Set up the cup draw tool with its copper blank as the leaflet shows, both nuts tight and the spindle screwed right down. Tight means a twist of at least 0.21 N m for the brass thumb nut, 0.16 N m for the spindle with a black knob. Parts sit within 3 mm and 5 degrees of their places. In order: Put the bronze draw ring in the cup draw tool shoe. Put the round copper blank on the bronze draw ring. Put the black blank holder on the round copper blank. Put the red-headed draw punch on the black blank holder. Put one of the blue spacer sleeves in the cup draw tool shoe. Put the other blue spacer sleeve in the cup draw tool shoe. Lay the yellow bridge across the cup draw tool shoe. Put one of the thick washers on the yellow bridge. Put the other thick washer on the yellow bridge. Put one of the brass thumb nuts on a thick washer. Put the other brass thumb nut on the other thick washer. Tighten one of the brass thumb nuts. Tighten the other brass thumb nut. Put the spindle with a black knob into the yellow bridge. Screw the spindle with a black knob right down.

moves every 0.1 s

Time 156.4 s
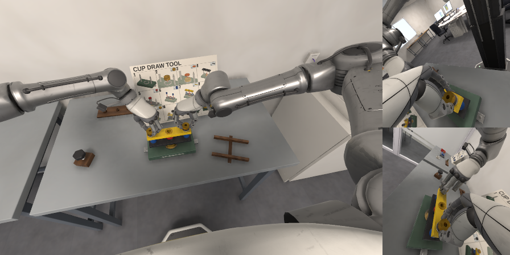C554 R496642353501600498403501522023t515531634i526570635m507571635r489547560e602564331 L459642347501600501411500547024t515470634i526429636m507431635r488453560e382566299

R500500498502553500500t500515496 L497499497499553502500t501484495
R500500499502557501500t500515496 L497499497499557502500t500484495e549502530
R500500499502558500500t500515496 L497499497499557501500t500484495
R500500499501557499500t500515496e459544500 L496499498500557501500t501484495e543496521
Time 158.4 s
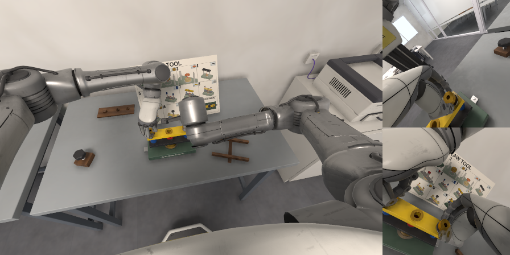C554 R496642354499600499491500600024t515530634i526570635m506570635r489547560e588596327 L460642347502600499517500599024t515471634i526430636m506433635r488453560e408566314

R501500499501477499500i500501500 L496499500500476501500i500499500m500499500
R500500500500458500500t500499500m500501500e535470499 L496499500500458501500e477503490
R500499499499447500500i500500499m500501500 L498500499500447500500t500500499i500499500m501500500e467503484
R500498498499444501500t500498500i500502500m500502500 L499499499500444499500t500502500i500498500m500500499
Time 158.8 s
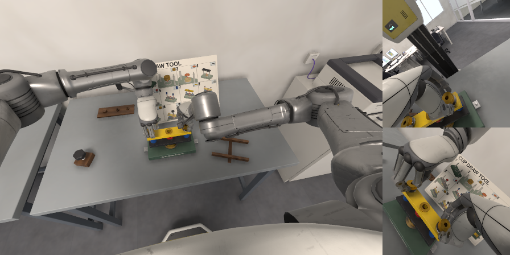C554 R496643354501600500442501582028t515528634i526572635m506572635r489547560e599585328 L459642347499600500465499594028t515473634i526428636m506429636r488453560e399566310

R500498498499443501500t499496500i499506500m500504500r500499502 L498499499500443499500t499506500i500493499m500495499r500501502e457502474
R500498499499444502500t500497500m500504500r500499505 L498499499501444499500t499504500i500494499m500494499r501503506
R500497500499452502500i500503500r500499506 L499499498501451499500t500501500i500497499m500494499r501503507
R501497501499461502500r500499506 L499499498501460498500m500498500r500502507e471496477
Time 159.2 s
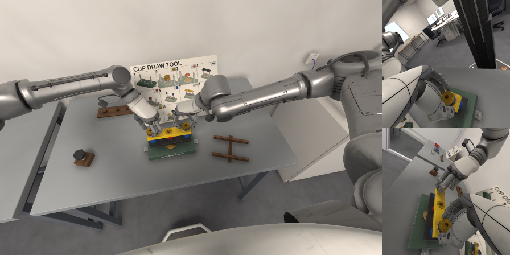C554 R496643354501600500402501518036t514525634i526577635m506576635r489545565e602563333 L459642347498600500410498543039t514477634i526422635m506422635r489456566e382566299

R501497501499466501500i500499500r500499505 L500499498500465498500m500501500r500500505
R500497502500467500500r500498504e476480512 L500499499501465499500t500499500r500500503
R499498500500463500500e483521506 L499500499501462499500r500500502
R500499496499459500500 L500499498501460499500e482499481
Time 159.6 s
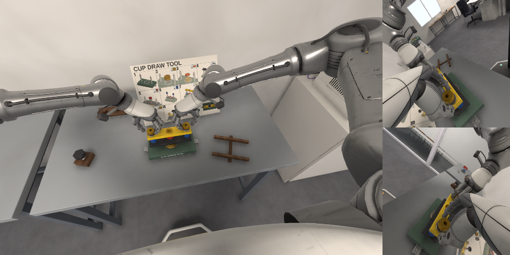C554 R497643355501600501405501468036t514525634i526576635m506577635r489543571e594554337 L459642347498600500400498492037t514475634i526423635m506423635r489456571e374562292

R500497496498457500500 L502498497501458499500e484518478
R499498497498456500500 L502500496501457499500
R498499498499454499500 L501500497501454499500
R499499499500450499500e451511510 L500499498502450499500
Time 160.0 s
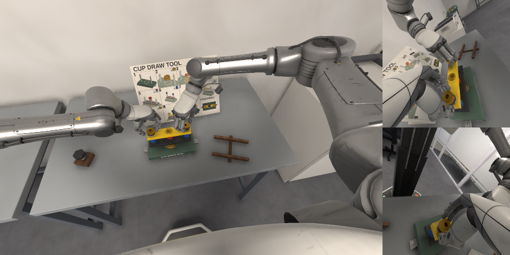C554 R497642354499600501443500418036t514525634i526576635m506577635r489543571e582562341 L459642347499600498424498435036t514475634i526423635m506423635r489457571e368574282

R500499498500446499500 L501499499502446500500
R500499498500444499500e442501508 L502499499502444500500
R500499499500443498500e445493505 L503500499501443500500
R500498499500444498500 L502500499501443501500
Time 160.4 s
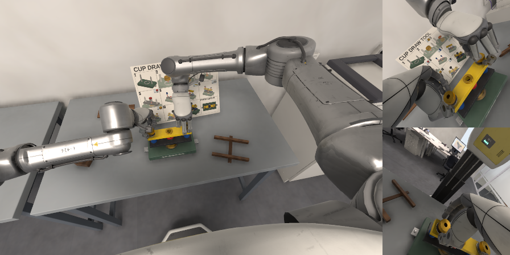C554 R496643354498600500508500400036t514525634i526576635m506577635r489543571e562562344 L459642347501600499482499402036t514475634i526423635m506423635r489457571e377595281

R500498499500451498500e463496500 L502500499501450502500
R501499499500471499500 L502499499501471502500
R501499499500489499500 L502499498500490502500
hold
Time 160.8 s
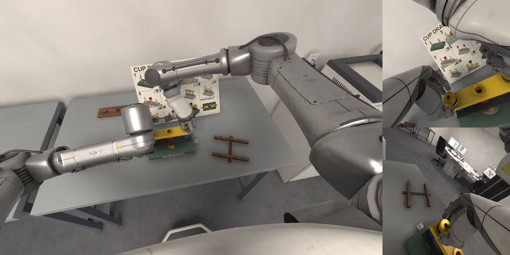C554 R496643354499600499560500420036t514525634i526576635m506577635r489543571e553561344 L459642347501600500538499407036t514475634i526423635m506423635r489457571e389605285

L501499499
Rt500503500i500498500m501497500 Lt500498500i500501500m500501500
Rt501505500i500495500m501495500 Lt501495500i500504500m500504500
Rt501505500i500495500m500495500
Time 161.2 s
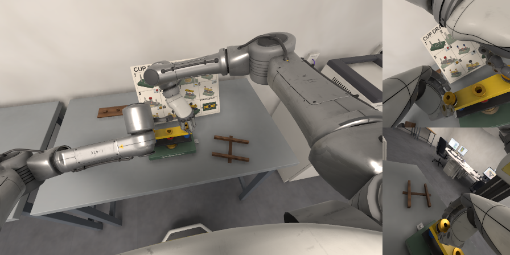C554 R496642354500600499560499420031t515527634i526574635m507574635r489543571e553561344 L459642347500600499538499407033t515473634i526424635m506425635r489457571e390605285

Rt501504500i500495500m500495500 Lt501496500i500504500m500504500
Rt500499500i500495500m500498500 Lt500501500i500504501m500504501
Rt500502499i500499499 Lm500504501
Rt501509498i499497499m500496498r500501499 Lm500505500
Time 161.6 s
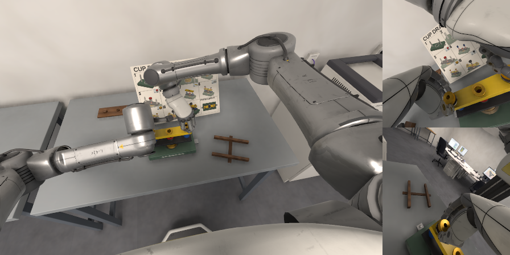C554 R496642354500600499560499420027t515528634i526570636m507572636r489543571e552561344 L459642347500600499538500407028t515473634i526428636m506430636r489457571e389605285

Rt502516496i499494498m499493497r500500497 Li499500500m500506500
Rt502518496i499492498m499492497r500500497 Lt501494499i499505499m500503499
Rt501517496i499491498m500492497r500500497 Lt501489498i499507498m500504498r500500497
R501499498501507500500t501516496m500491497r500500497 L501499498500506500500t501487497i499508498m500505497
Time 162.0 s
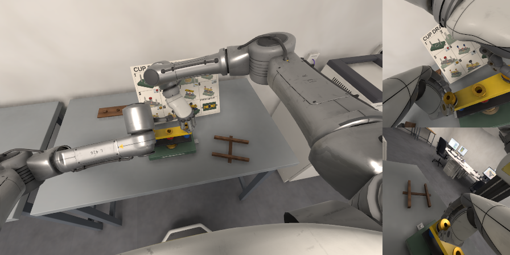C554 R496643354500600499560499420024t515531634i526570635m506571635r489543567e553561344 L459642347500600499538500407025t515472634i526430636m506432636r489456571e390605285

R501499498501527500500t501516496r500500497 L501499499500527500500t501488497i499507498r500500497
R501499498500547500500t501516495r500501497e525504500 L501499499500547500500t501487497i499508498m500506497r500500497
R501500499500555501500t501517495m500492497r500501497 L501499498500556499500t501486496i499509497m500507497r500500497
R501499499500557501500t501517495r500501497e543501497 L501499498500557499500t501484496i499510497m500508497r500500497e461454489
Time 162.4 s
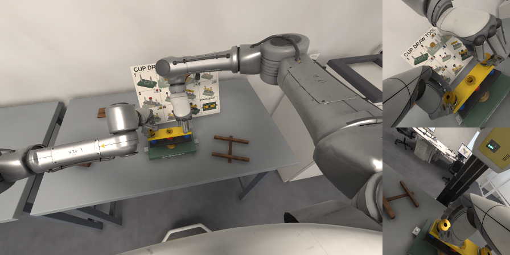C554 R496643354501600501509500400023t515530634i526570636m507570635r489544563e563562344 L459642347499600499484499401024t515471634i526430636m506433635r489456566e377595280

R502499499500557501500t501516495 L501499498500557499500t501484496i498511497r500499497
R502499499500556501500t501516495r500501498e549497492 L501499497499556498500t501484496i498512497r500499497
R501499499500550502500t501516495e544493491 L500499497499550498500t501485496r500499497
R501499499500545502500t501516495r500502499 L500499497499545498500t501485496m500509496
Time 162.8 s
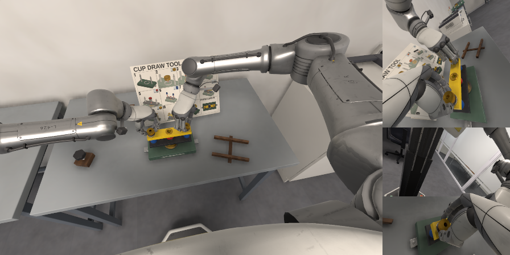C554 R496642354501600500436501423024t515531634i526570636m507571635r489545561e582559341 L459642347498600500418499442023t515470634i526429636m506432635r489455562e369571283

R501499499500541501500t501516495e530487492 L499499497499541499500t500485496r500499498e513457526
R501500499501539501500t501516496 L499499497500538500500t500485496
R501500499501538501500t501515496i498491497e513471496 L499499497500537500500t500485496r500498499e518501519
R501500499501536501500t501515496e510476496 L499499497499536500500t500486496i498513496e512508511
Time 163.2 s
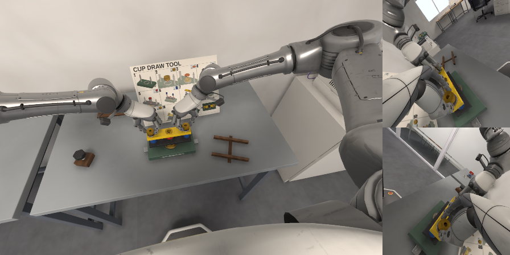C554 R496643354501600500405501470023t515531634i526571636m507571635r489547560e591550338 L459642347499600502400499494023t515469634i526429636m506432635r489454560e373561292

R500500498500533500500t501515496e519506492 L498499496498535500500t500486496e512508510
R500499497500532501500t501515496e530543485 L499499497498533501500t500486496
R500500498501533501500t501515496 L499499497498533501500t500486496
R500500498502540500500t501516496 L498499497499540501500t500485496
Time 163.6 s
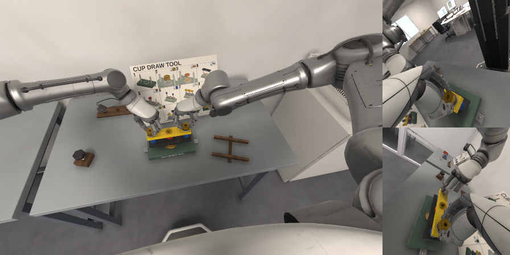C554 R496642353501600499401501511024t515531634i526571635m507571635r489547560e601560333 L459642347500600501407500536023t515470634i526429636m506432635r489453560e382564299

R499500498502550500500t501515496 L497499496500550501500t500485496m500509497
R499500499501556501500t501515496 L497499497500556501500t500485496e547503530
R500500499501558501500t501516496 L497499497499558501500t500485496
R499500499502558499500t501516495e465546499 L496499498499557502500t500484496e546498524
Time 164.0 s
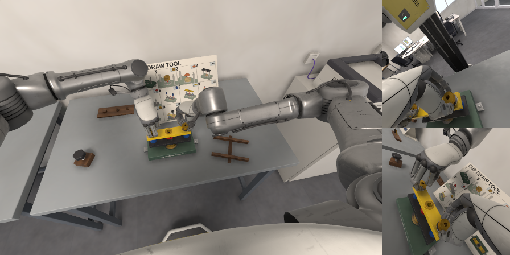C554 R496643354499600498440501580024t515531634i526571635m507571635r489547560e600585327 L459642347502600501462500593024t515471634i526430636m506432635r489453560e398566309

R499500499501556498500t501516495 L496499498500556502500t500484496e540497519
R499499499501538499500t501516495 L496499499500539502500t500483495i499510497e527497512
R499499499501517499500t501516495 L496499500500517502500t500483495
R500499499501504498500t501516495 Lt500482495m500507497
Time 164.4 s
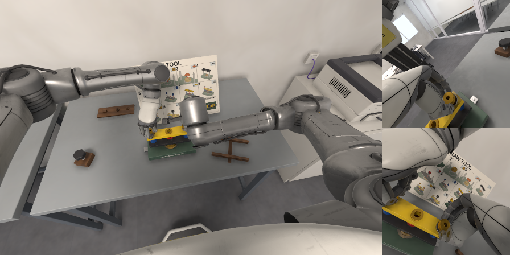C554 R496643354498600499491500600024t515530634i526570635m507570635r489547560e588596327 L459642347501600500516500599024t515471634i526431636m506433635r489453560e408565315

Rt501516496 L496499500500500501500t500483495
Rt501516496 Lt500483495
R499499499500500500500t501516496 L499499499500500500500t500483495
Rt501516495 Lt500483495
Rt501516495 Lt500483495
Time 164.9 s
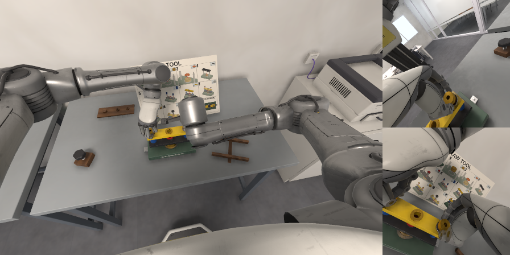C554 R496643354499600500492500600024t515530634i526570635m507570635r489547560e587596328 L460642347501600500517500599023t515471634i526431636m506433635r489453560e409565315

Rt501517496 Lt500483495
Rt501517496 L499499499t500483495
Rt501517496 Lt500483495
Rt501517495 Lt500483496i498511497
Rt501517495 Lt500483496
Rt501517495 Lt500483496
Rt501516495 L500499499t500483496
Rt501516495 Lt500483496
Rt501516495 Lt500483496
Rt501517496 Lt499483495
R500499499500499500500t501511497i499494498m500495498 L499499499500499500500t500489497i499507498m500504498
R500499499500496500500t500503500i500499500m500499500 L497499499500496500500t500497500i500502500m500501500
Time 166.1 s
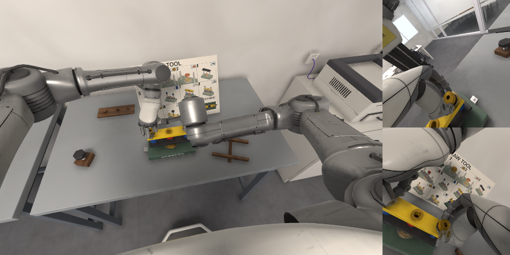C554 R496643354499600499490500600024t515530634i526570635m507570635r489547560e588596328 L460642347501600500515500599024t515471634i526430636m506433635r489453560e409565315

R500499499501487499500t500499500i500501500m500501500 L496499500500488500500t500501500i500499500m500499500
R500499499501469499500 L496499500501469501500
R500500500500453500500t500499500i500501500m500501500e538466499 L497499499500453501500i500499500e472503487
R500499499499445501500m500501500 L498499499500445499500t500501500i500499500m500501499
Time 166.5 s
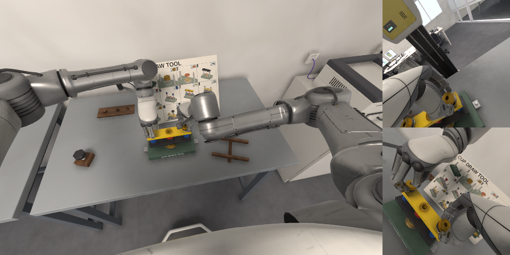C554 R496643354501600500444501583028t515528634i526572635m507572635r489547560e597588328 L459642347499600500467500594028t515473634i526429636m506429636r489453560e402566312

R501499499499444501500t500497500i500504500m500504500 L498499499500444499500t499504500i500496500m500498499e459501477
R501499498499443501500 L498499499500443499500t499505500i500494500m500494499r500502504
R500498498499447502500m500503500 L499499499501446499500t500503500m500494499r500503507e459497472
R500496500499456502500r500498505 L499499498501455498500t500499500i499498500r500503507
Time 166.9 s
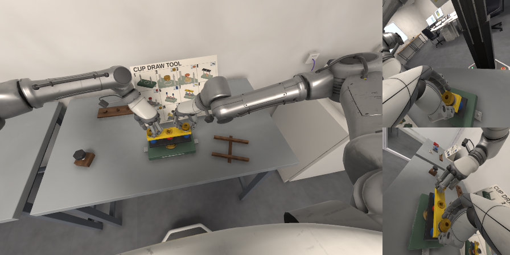C554 R496643353501600501402501519035t514525634i526576635m507576635r489547560e603567331 L459643347498600500410498544038t514477634i526423636m506423635r489456566e385565301

R500497501499464501500 L499498498501464498500m500499500r500501506
R501498502499468500500r500499506e469456517 L500499499501467499500r500500504e480491484
R500498501500467500500i500501500r500499506e477496510 L500500499501465499500
R500498498499462500500e485526505 L500499499501461499500
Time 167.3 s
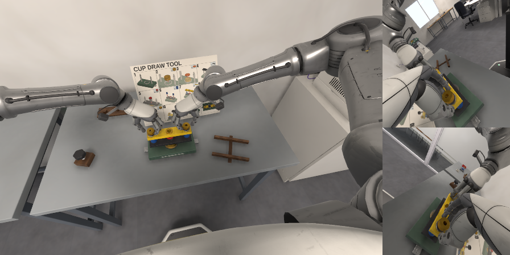C554 R497643355500600501404501471035t514525634i526576635m507576635r489544569e594551337 L459643347499600500400499495037t514475634i525423636m506423635r489456570e376561294

R500498496498458500500r500499503 L501499498501459499500r500500501e482505480
R499497497498457500500 L502498497501459499500i500501499
R498498497499457499500 L502499496501458499500e488546474
R499499497499455499500r500500501 L501500497501455499500e495555476
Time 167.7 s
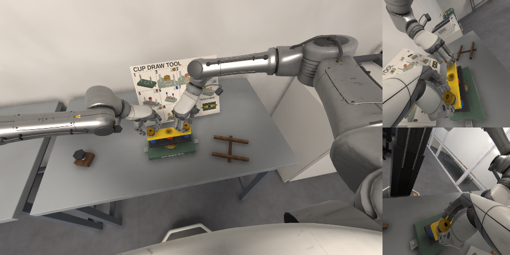C554 R496643354499600501433500426035t514525634i526577635m507576635r489544571e584561340 L459642347498600499416498446036t514475634i525424635m506423635r489456571e368568285

R499499498499449499500 L500500498502449499500
R500499499499446499500e446507508 L501499499502445500500
R500499499500444499500e443500507 L502499500502444500500
R500499499500444499500e448494504 L502499500501444501500
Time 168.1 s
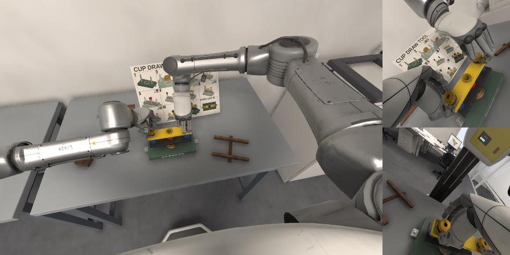C554 R497643354499600500512500401035t514525634i526577635m507576635r489544571e566563343 L459642347501600499486499401036t514475634i525424635m506423635r489456571e374591280

R501499498500443498500 L502499499501443501500
R501499498500454498500e465497500 L502499498501453501500
R500499498501475499500 L503499498501475502500
R500499499501492499500
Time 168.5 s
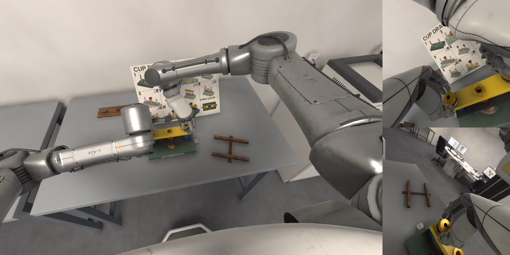C554 R496643354499600500560500420035t514525634i526577635m507576635r489544571e553561344 L459642347501600500538500407036t514475634i525424635m506423635r489456571e388604285

R501499499 L501499499500499502500
hold
hold
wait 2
R501499498
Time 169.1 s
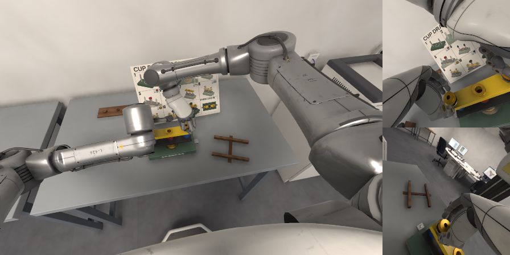C554 R496643354500600500560500420035t514525634i526577635m507576635r489544571e552561344 L459642347500600500538500408036t514475634i525424635m506423635r489456571e389604285

L501499499
R502499499
hold
R501499499
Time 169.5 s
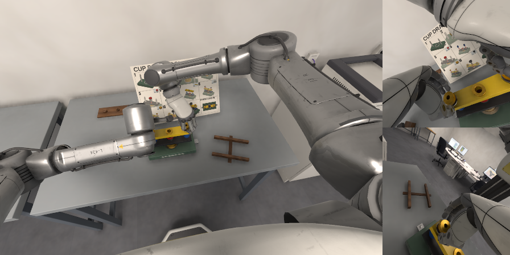C554 R497642354500600500560500420035t514525634i526577635m507576635r489544571e553561344 L459642347500600500538500408036t514475634i525424635m506423635r489456571e389604286

Rt500502500i500499500m500498500 Lt500498500m500501500
Rt501505500i500495500m500495500 Lt501495500i500504500m500504500
Rt501505500m500495500 Lt501495500
Rt500502500i500495500m500495500 Lt501495500i500504500m500504500
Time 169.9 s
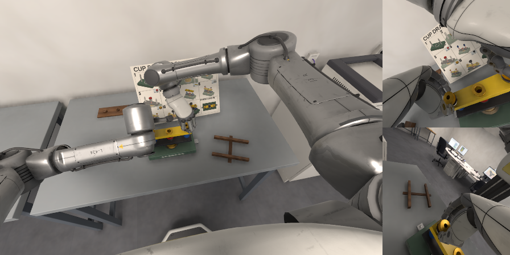C554 R497642354500600500560500420028t515528635i526572635m507572635r489544571e553561344 L459642347500600500538500408029t515472635i525427635m506426635r489456571e389604286

Rt500499500i500495500m500495500 Lt500500499i500504500m500504500
Ri500495500m500499500 Li500504500m500504500
Ri500495500 Lt500501500i500499500m500504500
Rt501508498i499498499m500496498r500500499 Lm500504500
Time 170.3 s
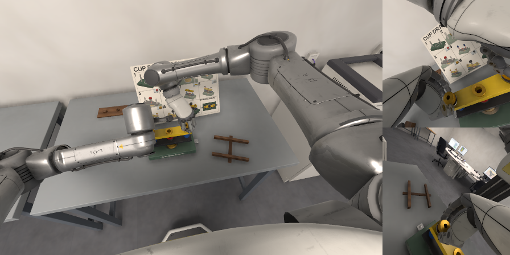C554 R497642354500600500560500420027t515527634i526568636m507571636r489544571e553561344 L459642347500600500538500408028t515473634i526428635m506431635r489456571e389604286

Rt501513497i499496498m500493497r500500497 Lm500504500
Rt501514497i499495498m500493498 Lt500496499i500503499m500501499
Rt501512497i499494498r500500497 Lt501491498i499505499m500502498r500500497
Rt501512498m499493498r500500497 Lt501492498
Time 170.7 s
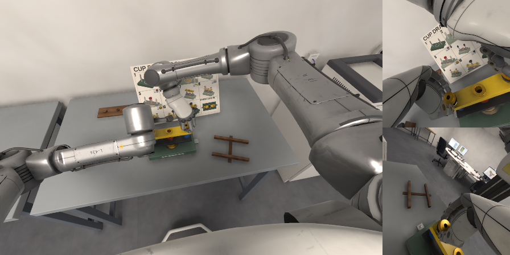C554 R497642354500600500560500420024t515529634i526569635m507570636r489544568e553561344 L459642347500600500538500408025t515472634i525429635m506432635r489456570e389604286

R501499499500502500500t501512497r500500497 L501499499500502500500t500491498i499504499m500504498r500500497
R501499499500519500500t501512497r500500497 L501499499500519500500t500490498i500505499r500500497
R501499499500538500500t500512497r500501497e519504500 L501499499500538500500t500490498i500506499m500505499r500500497e465473488
R501499499500549500500t501513497i499494498m500492497r500501497 L501499499500549499500t500489498r500500497
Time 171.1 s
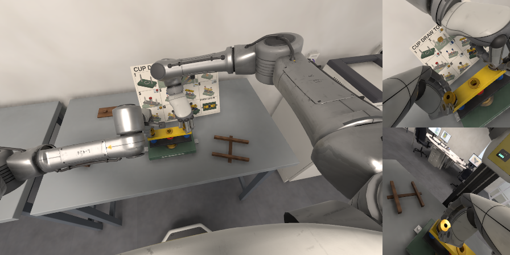C554 R497643354501600500529500404024t515529634i526569635m506570636r489545564e557561344 L459642347499600500503500400024t515470634i526429635m506432635r489456566e382599283

R501500499500552501500t501515496i499493498r500501497e538501498 L501499499500552499500t500488497i499507498m500506498r500499497
R501499499500552501500t501517496i498492498m500491497 L501500498500553499500t500486496i499508498m500507497r500499497
R502499499500553501500t501517496r500501498 L501500498500553499500t500486496i499509498r500499497
R502499500500551501500t500516496e545497492 L501500497499551499500t500486496
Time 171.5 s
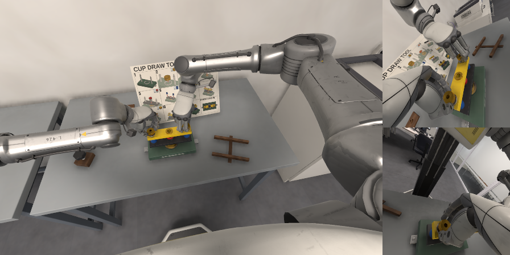C554 R497643354501600500455501411024t515530634i526569635m507570636r489546561e574561342 L459642347498600500434499425023t515469634i526428635m506432635r489455562e370582280

R502499500500550501500t500516495m500490496r500501499 L501500497499550499500t500487496r500499498
R502500499500547501500t500515496i499491497e537486491 L500500497499546499500t500487496i498510497
R502500500501544501500t500515496 L499499498499542499500t500487496r500499499
R502500500501540501500t500515496 L499499498499538500500t500488497e518486522
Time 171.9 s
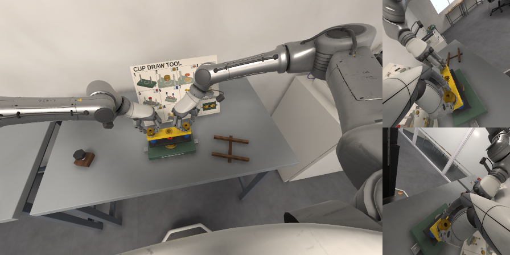C554 R496643354501600500410501456023t515531634i526570635m507571636r489546560e589555339 L459642348499600501402500480023t516468633i526428635m506431635r489454560e371559290

R502500500501536501500t500515496m499489496e512474496 L500499497499535500500t500488497
R501500500501532501500t499514496i498490497e511484496 L499499496498533500500t499488497i499511497
R501500499501530500500t499514496e520511492 L499499496498532500500t499488497e513507511
R501500498500533500500t499514496 L500499496499535501500t499488497m500509497
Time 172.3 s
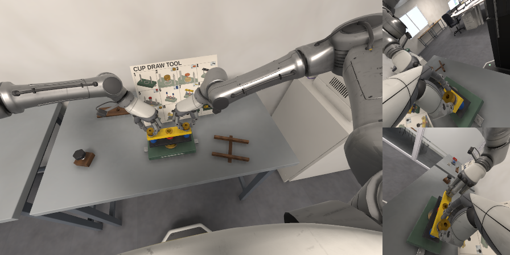C554 R496642354501600499400501501023t515531634i527570635m507570636r489546560e596549336 L459642347501600502404500526024t515469634i526428635m506431635r489454560e378561296

R502500498500539501500t499514496 L500499497499539501500t499488497
R501500498501543501500t499514496 L499499497499543501500t499488496
R501500499502548500500t499514496 L498499496499547501500t499487496e541504528
R501500499502551500500t499514496 L497499496499551502500t499487496
